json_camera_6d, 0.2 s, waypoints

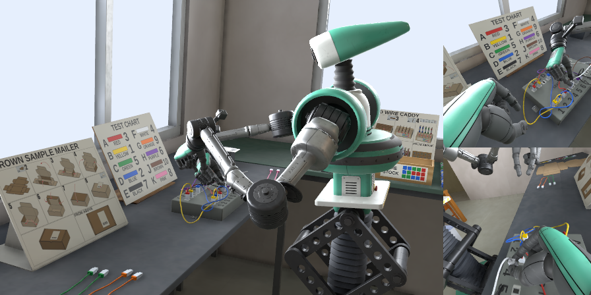R 2 127 1979, 66 73 -16, -42 17 -89, 0, tips 15 37 124, 16 56 126, 7 45 64, -10 43 57, -21 41 52. L -70 69 1730, 27 79 54, 73 20 -65, 9, tips 15 -30 124, 15 -64 125, 6 -44 74, -10 -40 66, -21 -39 59. Base. Camera 635, 6 -98 -21
{"right": {"position": [0.002, 0.127, 1.979], "rotation": [0.627, -0.657, -0.419, -0.415, 0.174, -0.893], "gripper": 0.000, "thumb": [0.015, 0.037, 0.124], "index": [0.016, 0.056, 0.126], "middle": [0.007, 0.045, 0.064], "ring": [-0.010, 0.043, 0.057], "little": [-0.021, 0.041, 0.052]}, "left": {"position": [-0.070, 0.069, 1.730], "rotation": [0.626, -0.575, 0.527, 0.731, 0.196, -0.654], "gripper": 0.009, "thumb": [0.015, -0.030, 0.124], "index": [0.015, -0.064, 0.125], "middle": [0.006, -0.044, 0.074], "ring": [-0.010, -0.040, 0.066], "little": [-0.021, -0.039, 0.059]}, "base": [0.000, 0.000, 0.000]}

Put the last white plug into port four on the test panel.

{"right": {"position": [0.001, 0.132, 1.981], "rotation": [0.611, -0.654, -0.446, -0.440, 0.188, -0.878], "gripper": 0.000, "thumb": [0.017, 0.044, 0.123], "index": [0.017, 0.049, 0.123], "middle": [0.007, 0.045, 0.064], "ring": [-0.010, 0.042, 0.057], "little": [-0.021, 0.041, 0.052]}, "left": {"position": [-0.070, 0.069, 1.730], "rotation": [0.626, -0.574, 0.527, 0.731, 0.196, -0.654], "gripper": 0.009, "thumb": [0.015, -0.030, 0.124], "index": [0.015, -0.064, 0.125], "middle": [0.006, -0.043, 0.074], "ring": [-0.010, -0.040, 0.066], "little": [-0.021, -0.039, 0.059]}, "base": [0.000, 0.000, 0.000]}
